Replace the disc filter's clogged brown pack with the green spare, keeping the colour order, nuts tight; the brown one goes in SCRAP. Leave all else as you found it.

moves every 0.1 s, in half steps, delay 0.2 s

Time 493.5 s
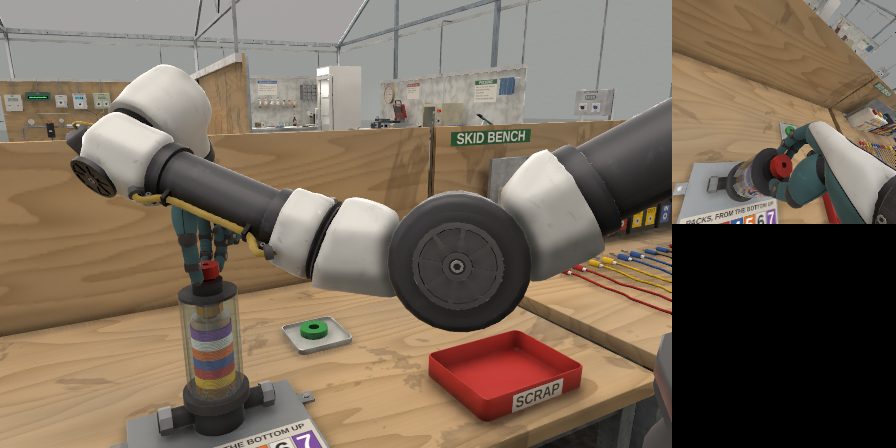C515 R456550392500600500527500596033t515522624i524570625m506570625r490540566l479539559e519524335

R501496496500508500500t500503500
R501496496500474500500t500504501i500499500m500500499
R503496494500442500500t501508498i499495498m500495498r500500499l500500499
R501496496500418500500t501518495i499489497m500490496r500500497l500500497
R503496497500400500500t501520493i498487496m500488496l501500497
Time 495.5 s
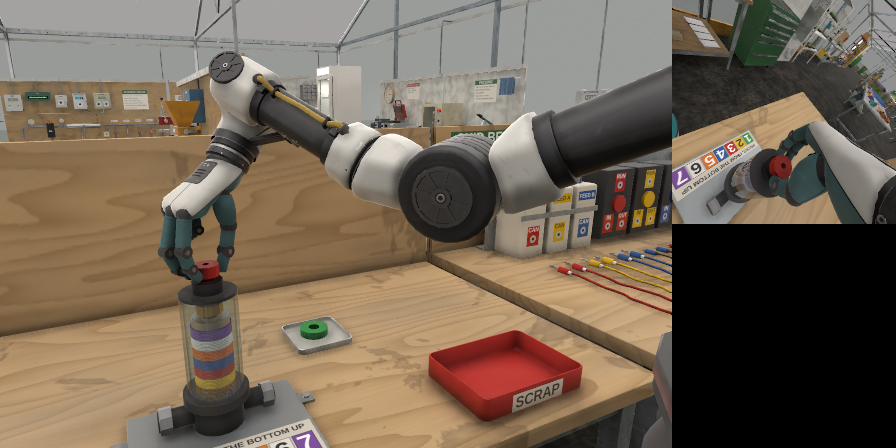C515 R456550393500600500439500421028t516525624i524568625m506567625r490541557l478541551e528517365

R504496496500558500500t499494500i500508500m500508500r500500502l501499503
R504496496500584500500t499496500i500506500m500505500r500501505
R503498494500600500500i500502500r500500505
R500496494500608500500l500500502
R499496496500612500500r500500502
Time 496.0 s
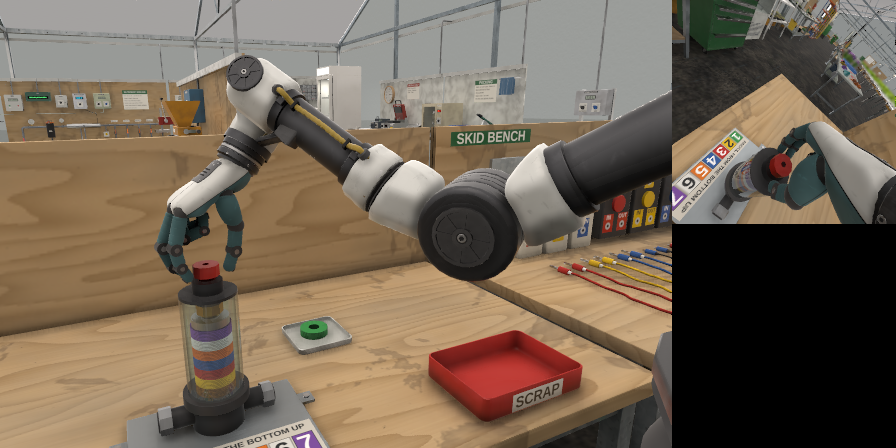C515 R457550393500600500406500465042t515518624i524575625m506575625r490541561l479540555e536533360

R499496496500612500500r500500502l500500502
R500498497500614500500r500500502
R500496497501616499500r500500502l500500502
R500496494501614499500r500500502
R499496496501614499500l500500502
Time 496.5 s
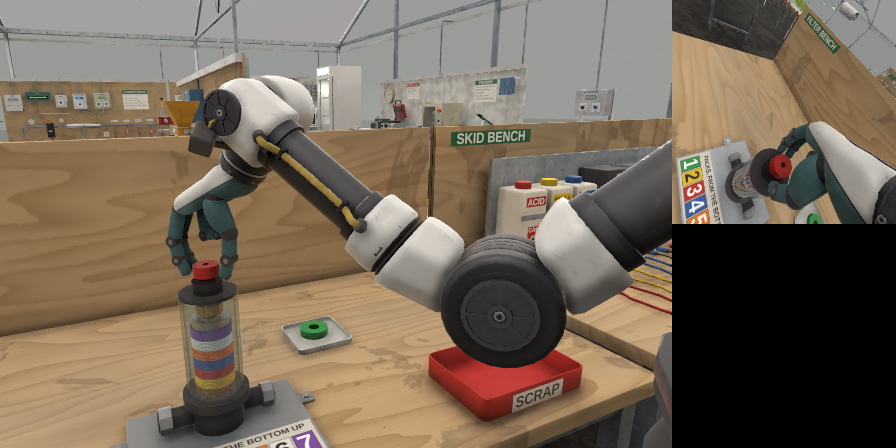C515 R457550393499600499416500553042t515518624i524575625m506575625r490540564l478540557e535541343

R499498496500612497500
R497496497500612497500t500505500i500495500m500496500
R497496497503606497500
R500496497501596499500i500495500m500495500
R500494497500574500500t500503500i500495500m500496500
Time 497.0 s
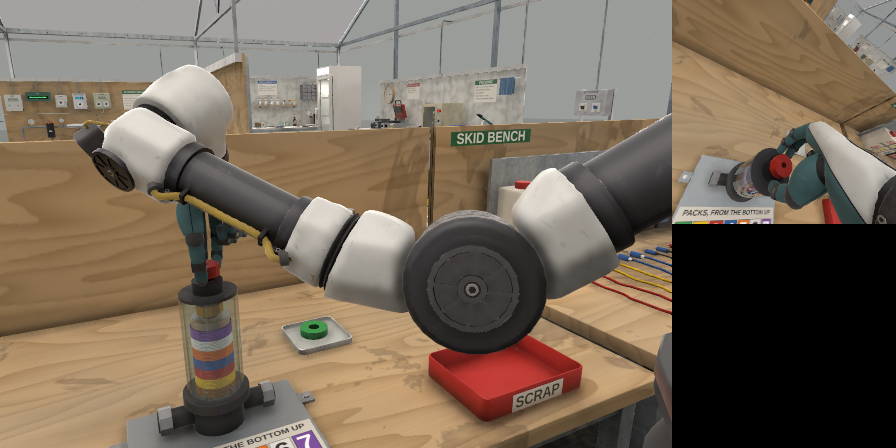C515 R456550392500600500511500599035t515522624i524571625m506572625r490540566l478540559e522528333

R501494499500548500500t500503500m500495500
R503496497500524500500t500503500i499500500m500501500
Rt500499500i499499500m500499500
Rt501510498i499494499m500494498r500500499l501500499
Rt502520494i499488497m499489496r500500497l501500497
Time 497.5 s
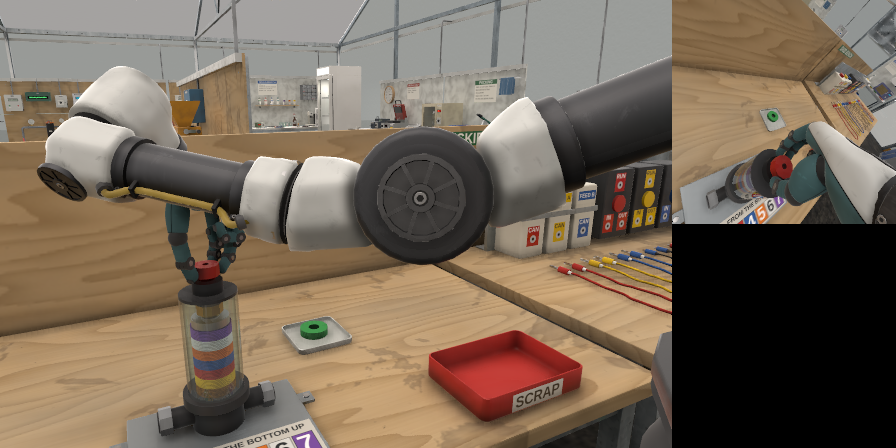C515 R456550393500600500548500588030t515525624i524568625m506570625r490540566l478540559e516517337

R501496496500498500500t502526491i498485495m499486494
R501496496500484500500t502521493i498487496m500489496r500500497l501500497
R501494496500466500500t501515496i498489497m500492498r500500497
R501494496500440500500i498490498r500500497l500500498
R501496496500418500500r500500497l500500498
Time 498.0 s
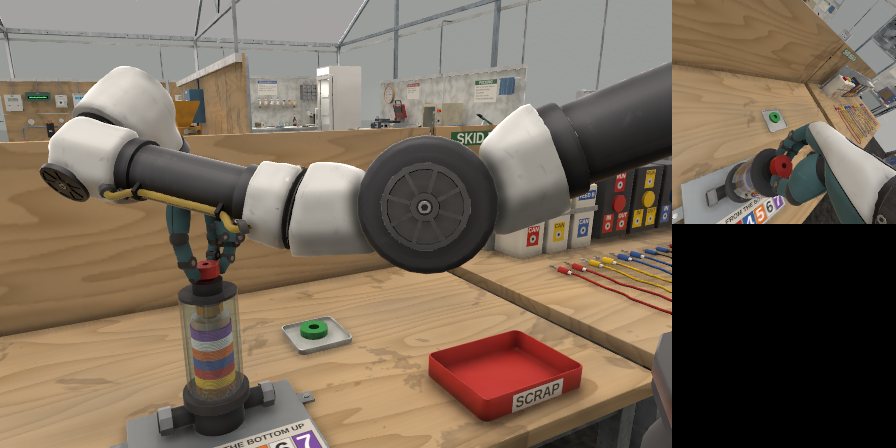C515 R456550393500600500541500591025t515527624i524567625m506568625r490540562l479540556e517518336

R501496496501400501500i498489497r500500497l500500498
R503496497501392501500t500511498i499491498m500494498l500501498
R503496497500388500500r500501498l500501498
R503496497500384500500t500512497m500493498
R503496497500384500500t500511497m501494498r499501499l500501499
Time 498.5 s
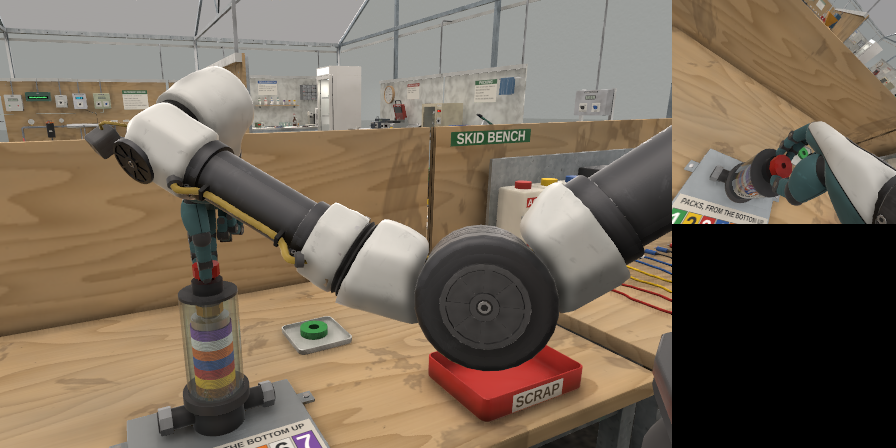C515 R457550393500600500453500588026t516527624i524567626m506568625r491540558l479541552e529537334

R503496497500386500500t500510497i498492498m501495498r499501499l500501499
R503496497500386500500t499508498i498493498
R501496499499386501500r500501499
R503496500499384501500t500510498i499492498r500502499
R503496500499388499500t500512497i499492498m500494498
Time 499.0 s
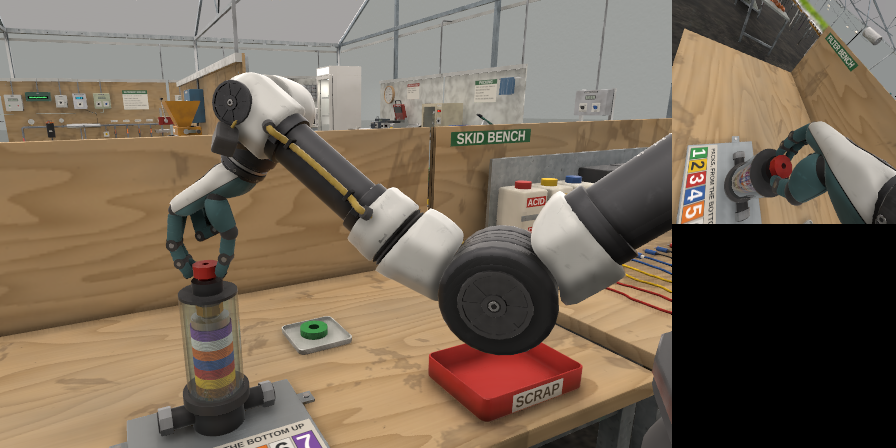C515 R457550393500600501401500514026t515526624i524567626m506568625r490541557l478542551e536540347

R503496500499394499500t500514496i499491497
R503496500497404500500t500510498i499493499m500495499
R503496500499426501500t500503500i500498500m500499500
R503496500499454501500t500499500i500501500m500501500
R503496497499490499500t499497500i500503500m500503500
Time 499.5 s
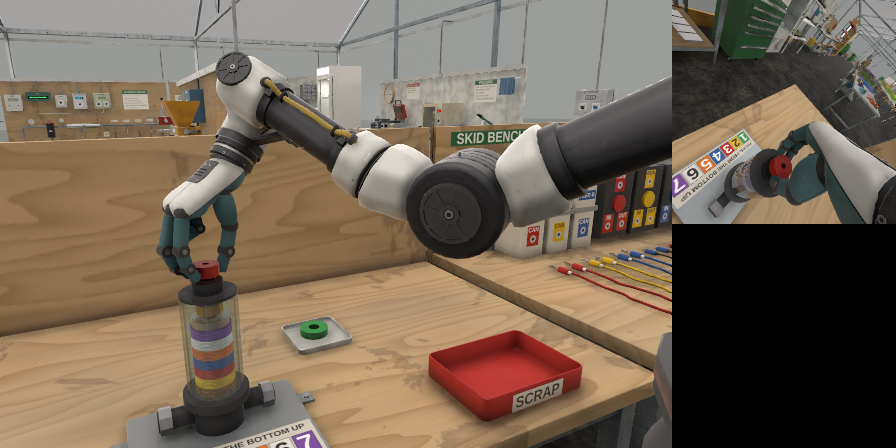C515 R456550393500600501433500425027t516526624i524568626m506568625r490543556l478542551e530520365

R504496499499524499500t499495500i499505500m500505500
R503496497500558500500t499493500i499508500m500507500r500499502l500498504
R504496496500584500500t499496500i499505499m500505500r500498506l500499503
R503498494500600500500m500502500r500499504l501498506
R500496494500608500500r500497504l501499504
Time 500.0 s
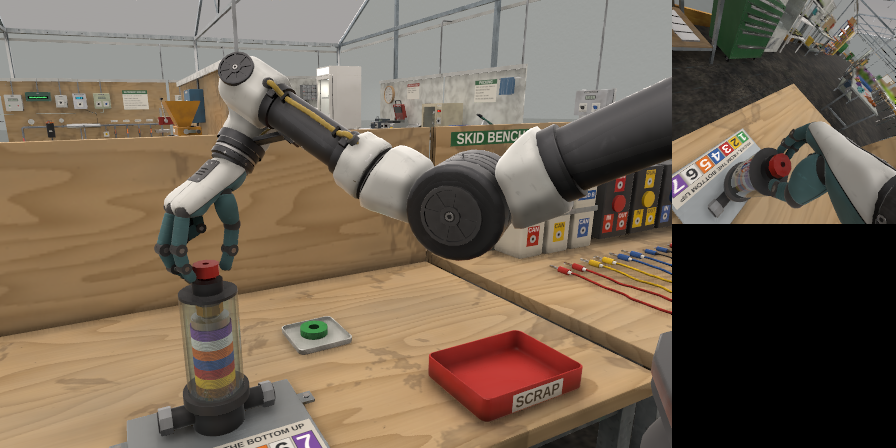C515 R457550393500600500419500441040t515520624i524575626m506574625r490542557l478540553e532524364

R500496494500612500500i500499500r500498504l500500503
R500496494500614500500l500500502
R499496496500612500500
R500496497501614499500r500501502
R500498497501614499500l501500501
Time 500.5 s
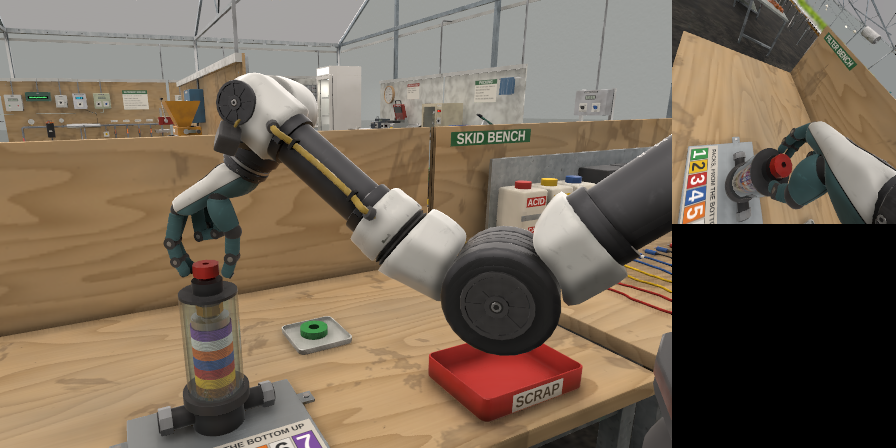C515 R457550393499600499411500545041t515519624i523575625m506575625r490539564l478539558e535541343

R499496496501612499500
R499496496500612497500
R497496497500612497500t500505500i500496500m500495500
R497496497501606499500
R500496497501594499500i500496500m500495500
